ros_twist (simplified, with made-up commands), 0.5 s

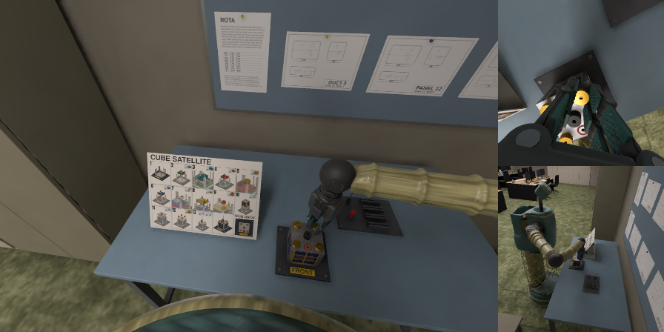R 552 -77 137, 0 0 -100, -55 -84 0, 20. Base. Camera 129 24 749, 70 22 -68, 30 -95 0

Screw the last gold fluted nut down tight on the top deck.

twist: {linear: {x: 0.000, y: 0.000, z: 0.013}, angular: {x: 0.00, y: 0.00, z: 1.26}}
gripper: {position: 0.035}
cmd_vel: {linear: {x: 0.000, y: 0.000}, angular: {z: 0.000}}
